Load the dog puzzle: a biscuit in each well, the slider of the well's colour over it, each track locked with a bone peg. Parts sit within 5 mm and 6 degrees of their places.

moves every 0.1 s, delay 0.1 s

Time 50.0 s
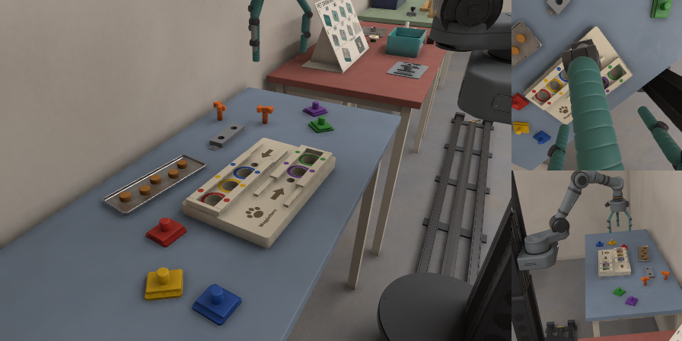C532 R510568472499600500547500588128e566479463

hold
B500504500
B500513500
B500526500
B500539500
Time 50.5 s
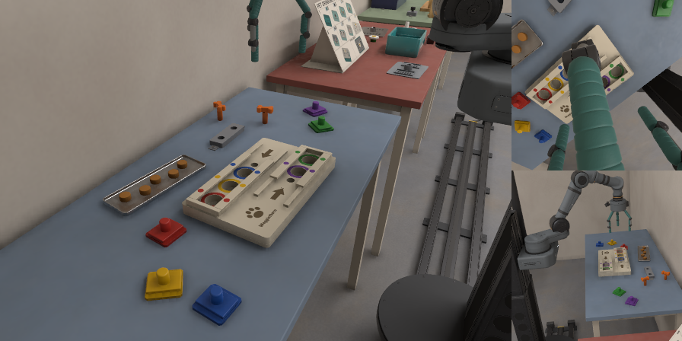C532 R508568468499600499547501588128e564479458

B500550500
B500558500
B500562500
B500563500
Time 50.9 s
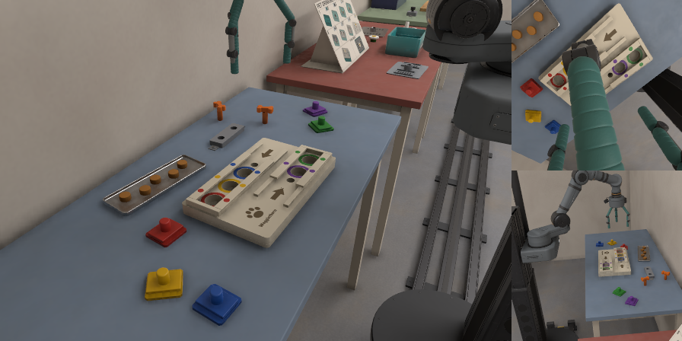C532 R496568446499600500547500588128e552479437

B500561500
B500556500
B500549500
B500540500
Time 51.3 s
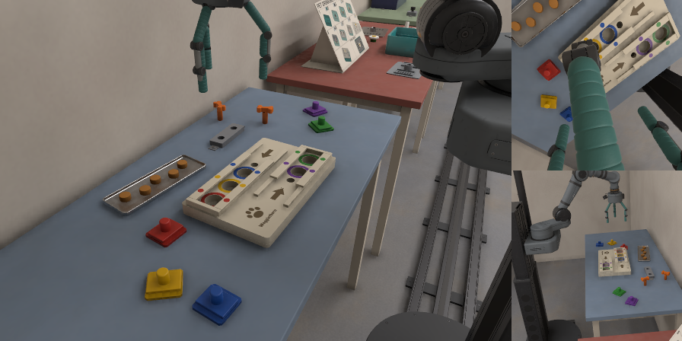C532 R485568426499600500547500589128e543479419

B500528500
B500515500
hold
hold
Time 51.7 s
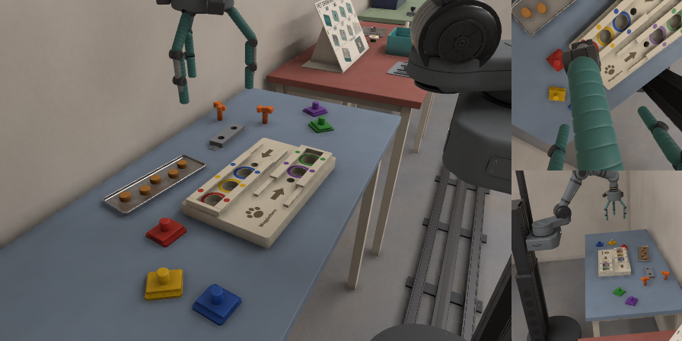C532 R480568417500600500547500589128e537479408

hold
hold
hold
hold
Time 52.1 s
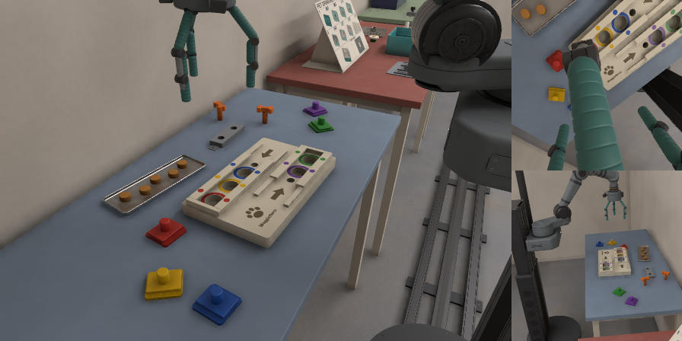C532 R480568418499600500547500588128e537479408

hold
hold
R500504500e500503500
R500510500e500509500
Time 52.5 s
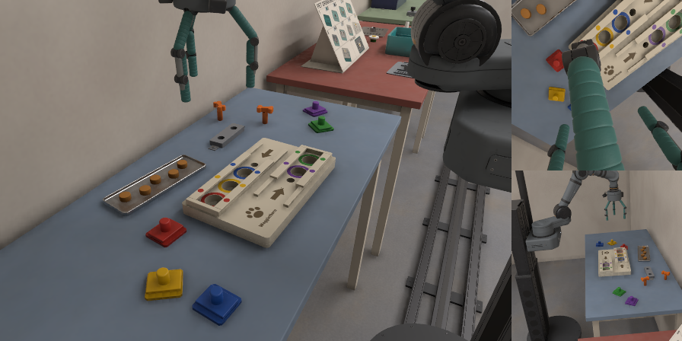C532 R480569418499600500547500588128e537480408

R500516500e500516500
R500521500e500520500
R500526500e499522500
R500525500e499522500
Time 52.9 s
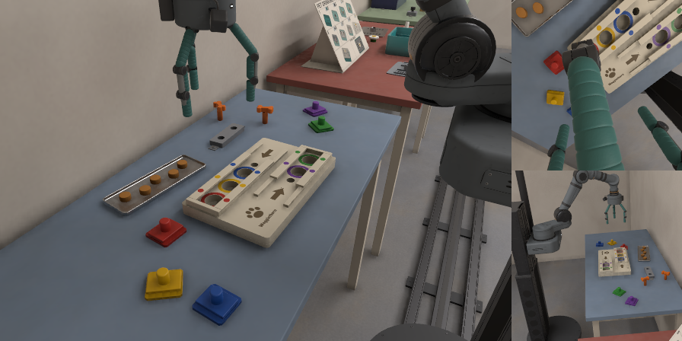C532 R480578418499600500547500589128e537488408

R500522499e500521500
R500520500e500521500
R500520500e500521500
R500520500e500521500
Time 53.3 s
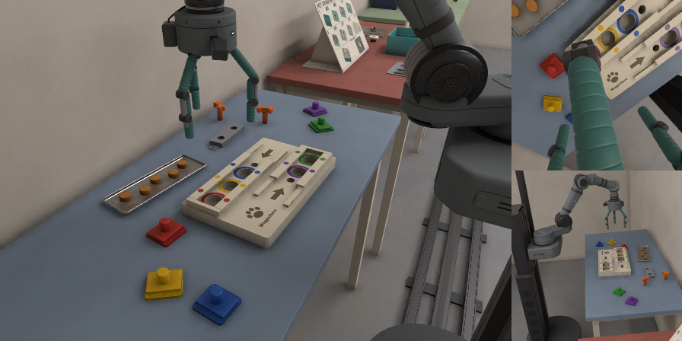C532 R480588418499600500547500588128e536497408

R500520500e500521500
R500521500e500521500
R500521500e500521500
R500521500e500521500
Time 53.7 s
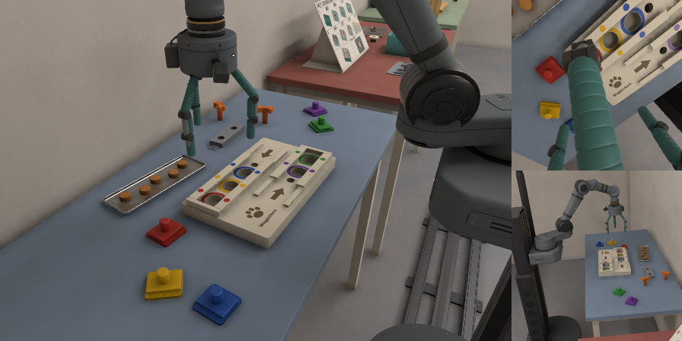C532 R480595418499600500547500588128e536504408

R500520500e500521500
R500519500e501521500
R500514500e502520500
R500508500e501512500
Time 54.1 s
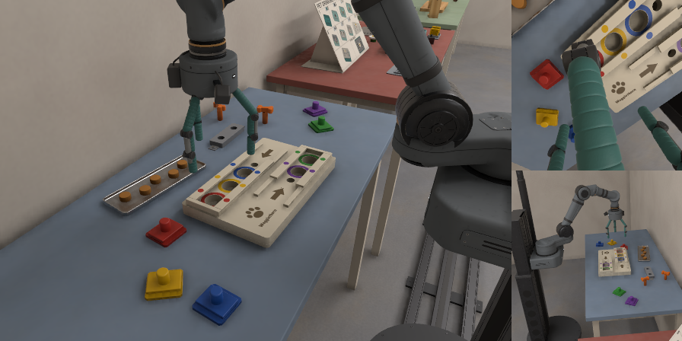C532 R480605418499600500547500588128e537515408

hold
hold
hold
hold
hold
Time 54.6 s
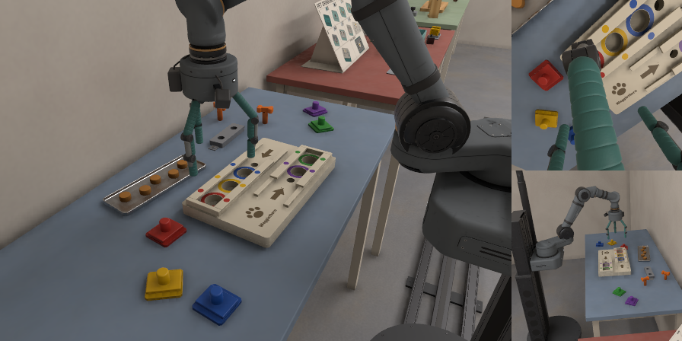C532 R480605418499600500547500588128e537516408

R490506502501497502460
R478512505502493504460
R466518509503489506460
R458522511504486508460
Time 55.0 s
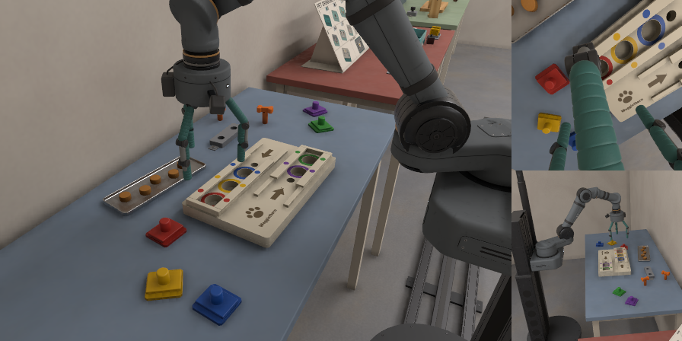C532 R472610420494600502538500593115e532519409

R453523512504485509460
R452523512505485509460
R451522513506485509460
R451521512506484509460
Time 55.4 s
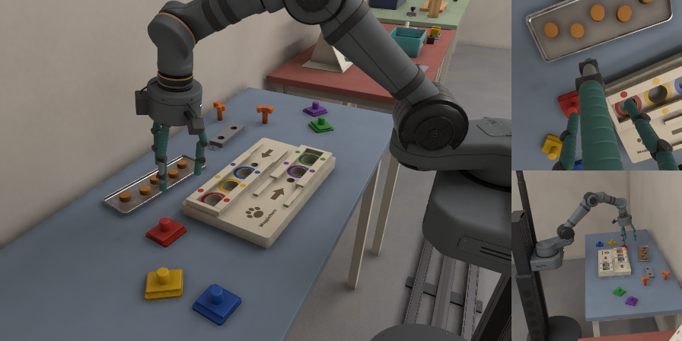C532 R455618424484599506519497598083e524527411

R450519513507484509463
R451517513508485509500
R454513512508486508500
R460509510507488507500
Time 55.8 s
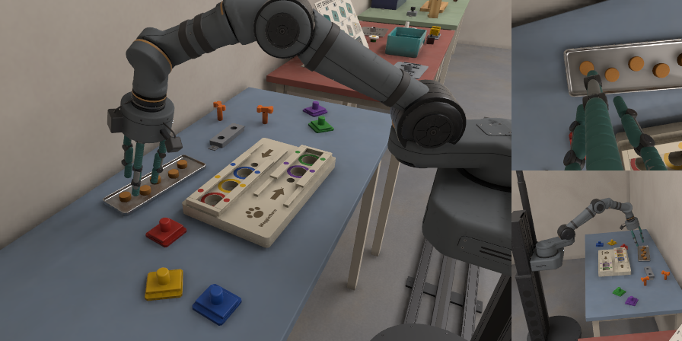C532 R432627430470595512495486599043e511544414

R471505507505491506500
R481502505503494504500
hold
R497500501
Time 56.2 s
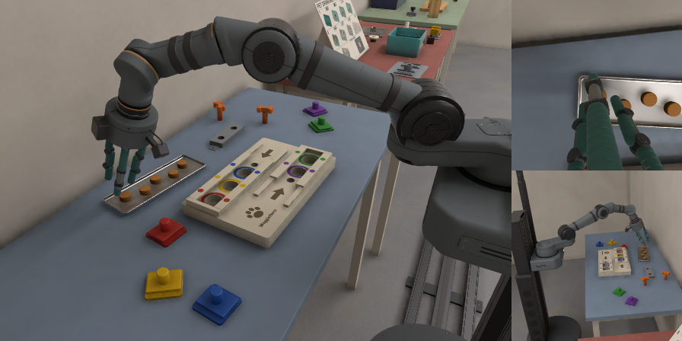C532 R423628432464592514487481597042e508552416

R499499500500500501500
hold
hold
R499507501
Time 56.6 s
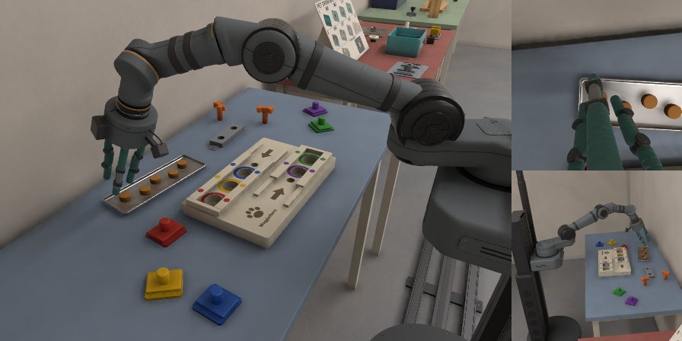C532 R423628432464592513487481597042e508551416

R500514502
R500516502
R500513500
R500509499
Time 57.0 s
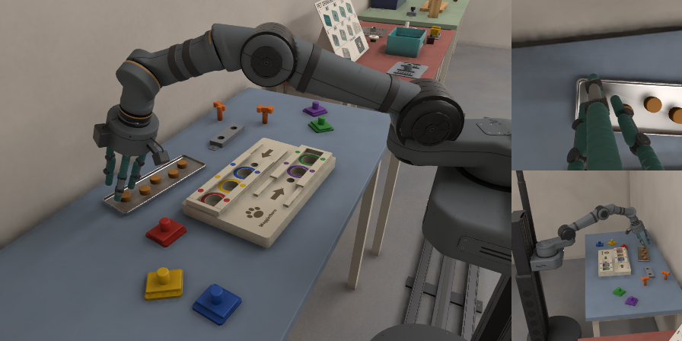C532 R423634433464592514487481597042e507553416

R500506500
hold
hold
hold
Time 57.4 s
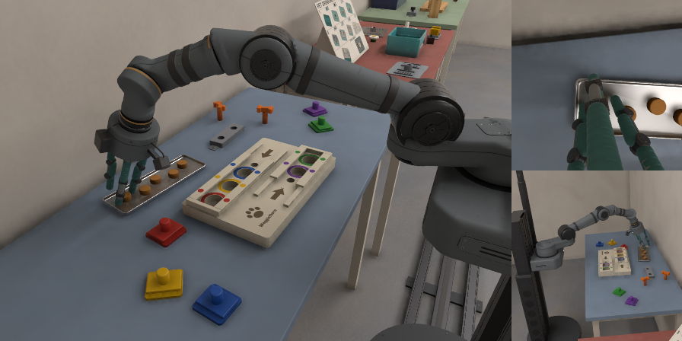C532 R423636433464592514487481597042e507554416

R500500500500500500487
hold
hold
hold
hold
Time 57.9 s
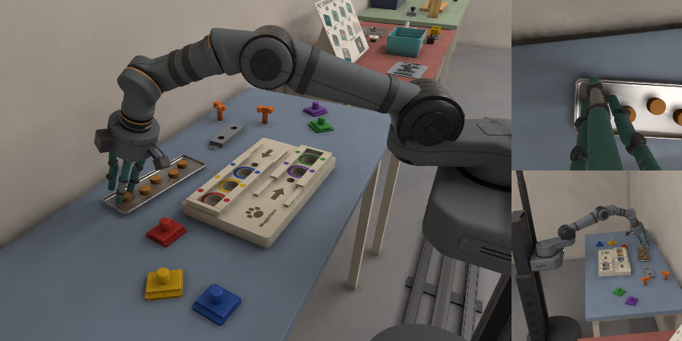C532 R423636433464592514487481597032e507554416

hold
R501495499
R504485499
R513477498500501500500
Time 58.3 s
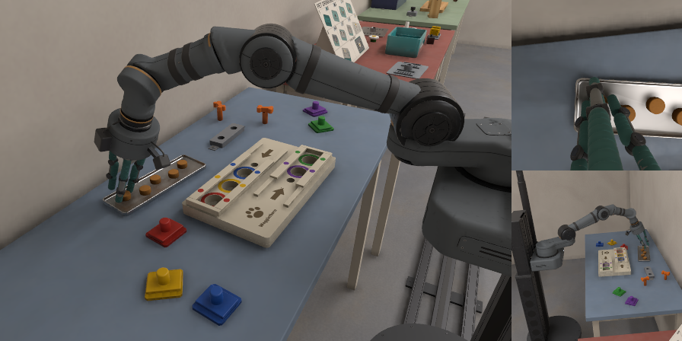C532 R424633432463592514487481597031e508552416

R529474496500503500500
R542478492500504500500
R548483491500505500500
R549489492500505499500
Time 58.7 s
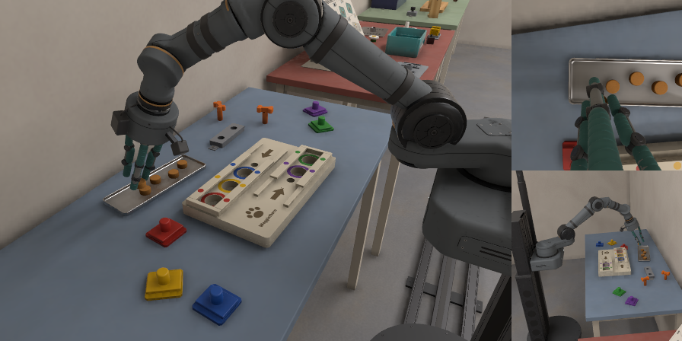C532 R439623430463592515493481598031e520531412

R550494492500505498500e532469484
R551497492500505498500
R551500491500505499500
R547503492501505499500
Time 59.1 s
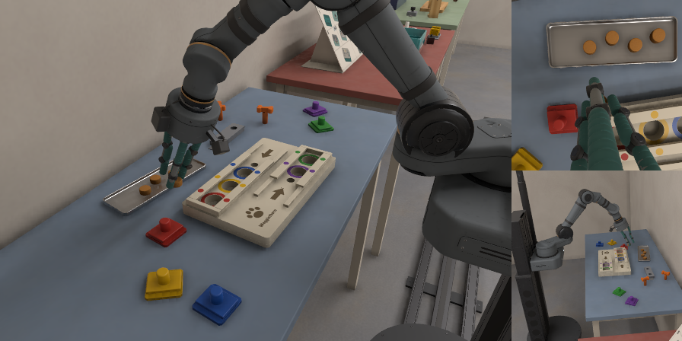C532 R461621426464592518500481598031e534518405

R541506493501504498500
R531507494500503498500
R520506497
R511504499500502499500
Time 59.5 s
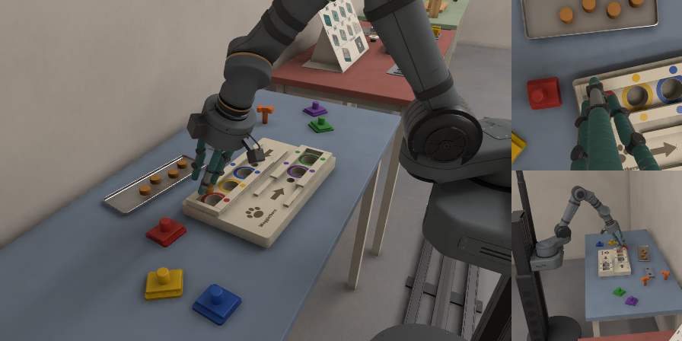C532 R474623424465592519503481598031e540515401

hold
hold
hold
hold
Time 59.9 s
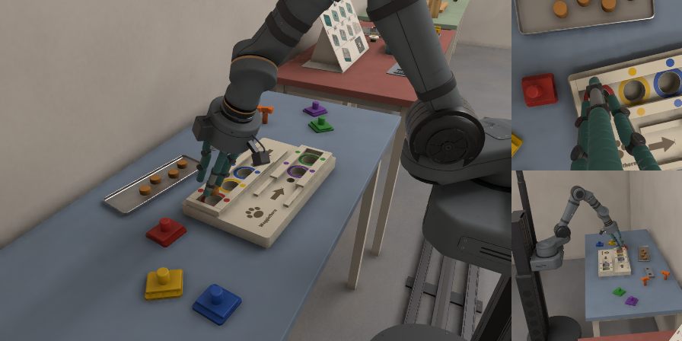C532 R476624423466592520505481598031e541514400

hold
R500506500
R500512501
R500513500
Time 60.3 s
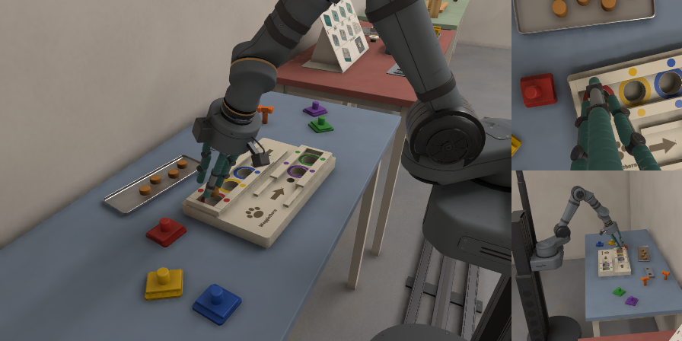C532 R476627424466592520505481598031e540516400

R500510500
R500507500
R500504500500499500505
R500502501
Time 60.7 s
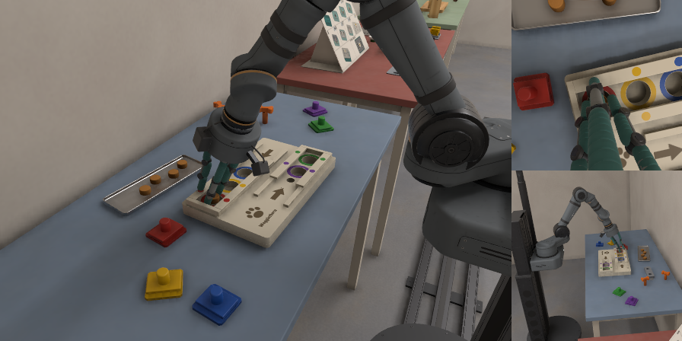C532 R476630423466592520504481598031e538517400

hold
hold
hold
hold
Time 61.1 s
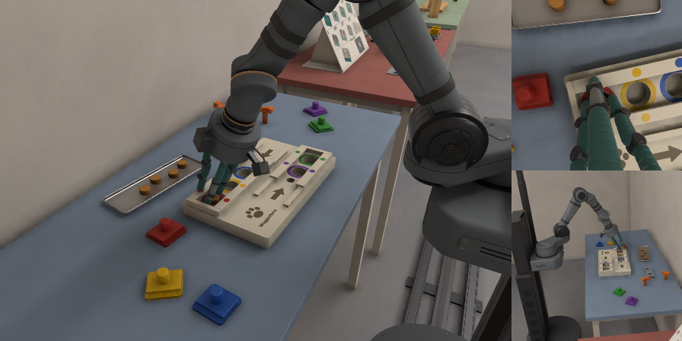C532 R476630424466592519504481598036e538517401

hold
hold
R498490500
R493481502500501500500
R477481508500503500500
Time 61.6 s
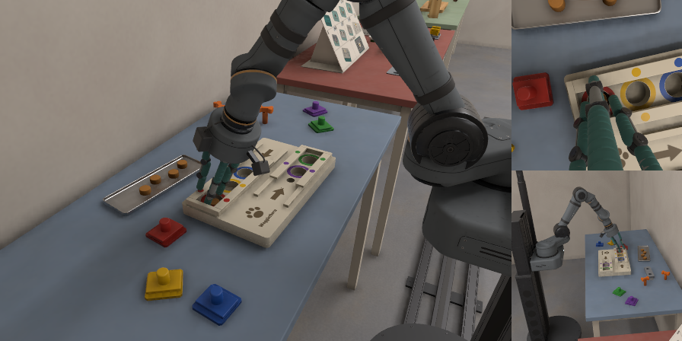C532 R475627424466592520504480598036e539516401

R462488515499505499506
R453497518499506499500
R451503519499505499500
R451505518500505500500
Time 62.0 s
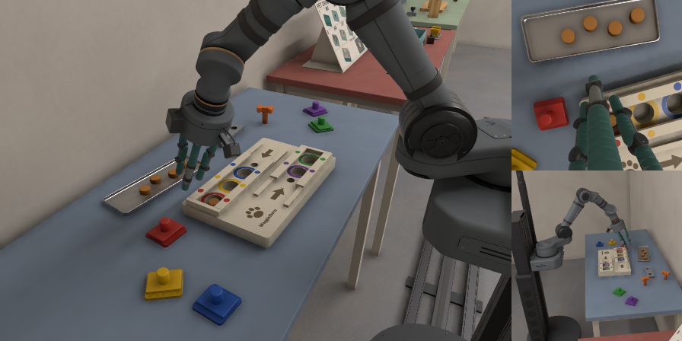C532 R459623430470593521511481598042e528523407

R452507518500506500500
R456508517500505501500
R462508515500504501500
R473505511500503501500
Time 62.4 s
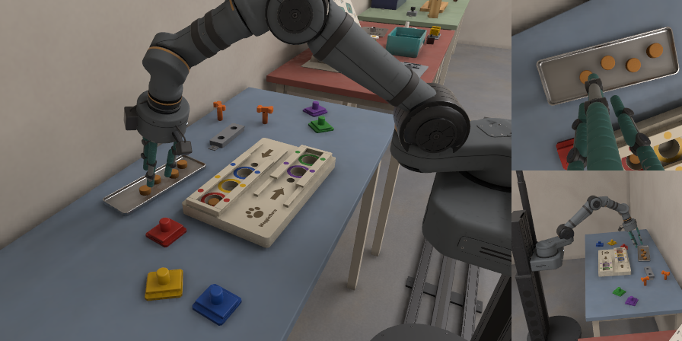C532 R440626437473594523518482597042e513540413

R483503507
R491501503
hold
R499500500500500501500
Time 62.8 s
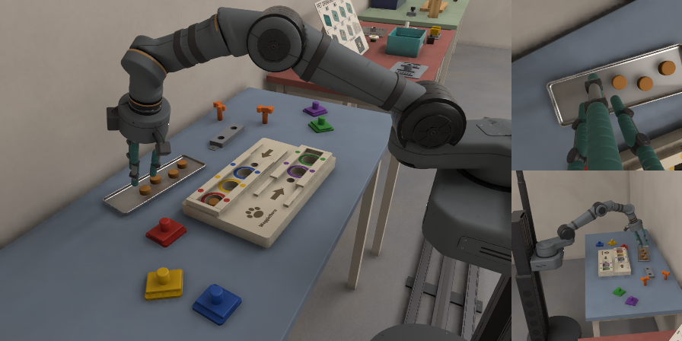C532 R433628440473594523520482596042e510546415

hold
hold
hold
R500507500
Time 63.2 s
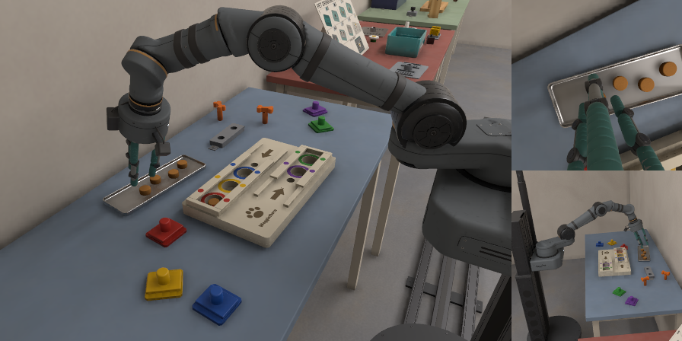C532 R433628440473593523520482596042e510546415

R500514500
R500517500
R500515500
R500510500
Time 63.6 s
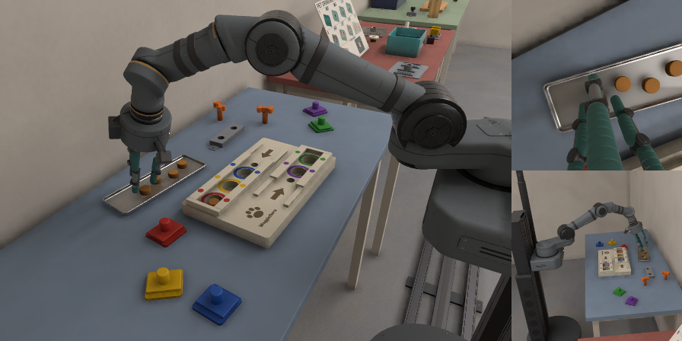C532 R433634440473593523520482596042e509548414

R500506500
hold
hold
hold
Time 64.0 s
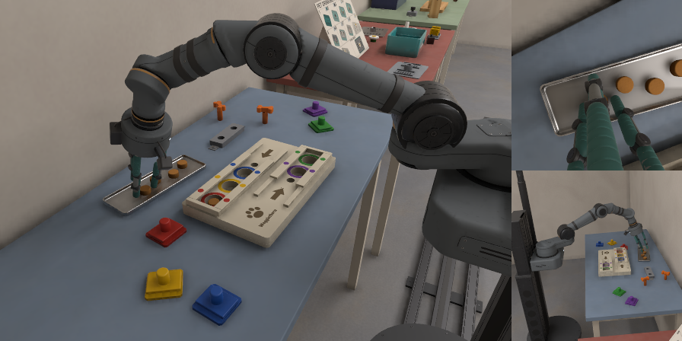C532 R433635440473593523520482596042e509549414

R500500500500500500487
hold
hold
hold
hold
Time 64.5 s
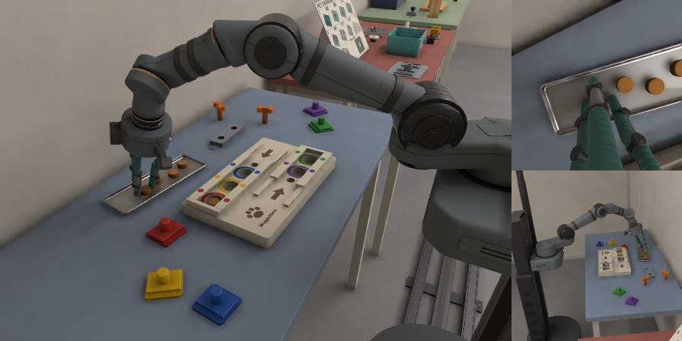C532 R433636440473593523520482596032e509549414

hold
R501495500500500500497
R503486500
R513478500500499500500
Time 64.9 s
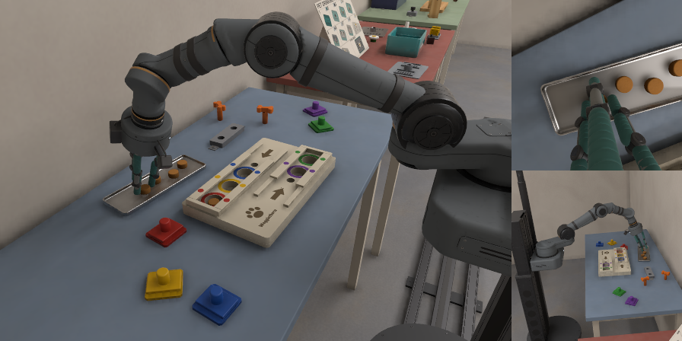C532 R434633440473593523520482596031e510547414

R527475499500497500500
R539477498500496500500
R545483497500496500500
R548489497500496499500
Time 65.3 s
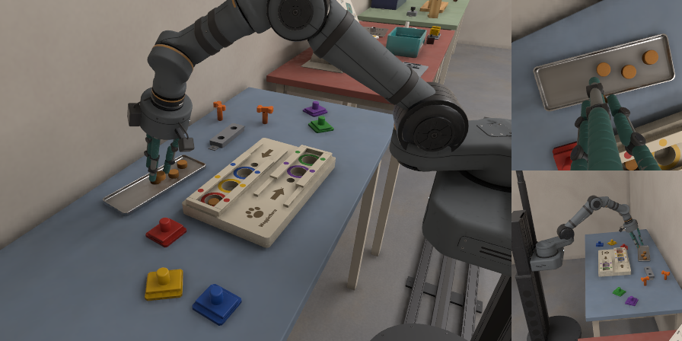C532 R449624439470593522516482597031e522529413

R549493497500495498500
R549497498500495499500
R549500498499496499500
R546503498499496498500
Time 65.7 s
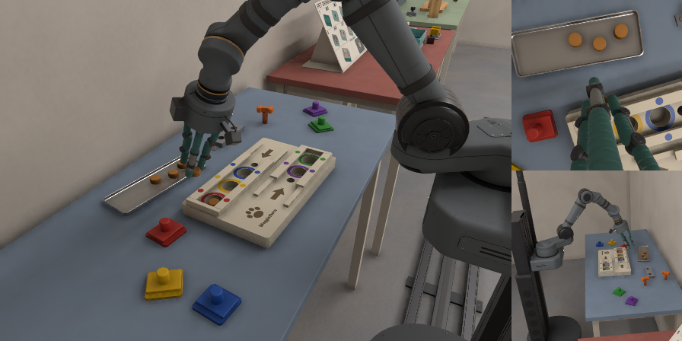C532 R470622438469593520509482598031e537516411

R540506498500496498500
R530507499500497499500
R519506499
R510504500
